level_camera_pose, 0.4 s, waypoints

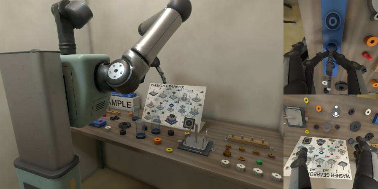R 61 147 997, 0 100 0, -92 0 38, 126, tips 0 -75 145, 23 74 147, 0 74 147, -23 74 147. L -437 377 1170, -4 100 -5, 56 6 82, 7, tips 0 13 145, 23 -78 145, 0 -11 146, -23 -89 140. Base. Camera 1291, -1 22 97, 100 3 0
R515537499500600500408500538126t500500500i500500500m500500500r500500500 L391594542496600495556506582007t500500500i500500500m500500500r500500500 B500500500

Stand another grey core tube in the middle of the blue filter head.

L391596543496600496556506583000t500492497m500513495
